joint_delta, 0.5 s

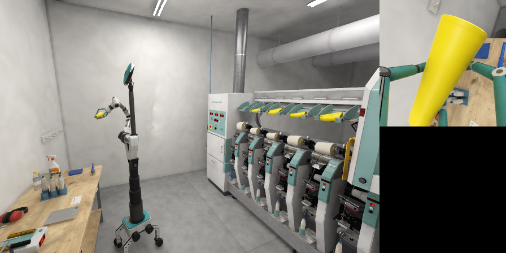R joints 49 137 15 112 -69 97 49, 245 -425 1673, 64 -51 -57, -46 35 -82, 43, tips 0 -28 199, 24 15 199, -24 14 199. Torso joints 545. Base. Camera 673 1822 1925, -64 -75 -18, -76 65 0

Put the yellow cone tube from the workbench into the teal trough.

R530533516438491538450492t500504500i497497500m504498500 B500500500
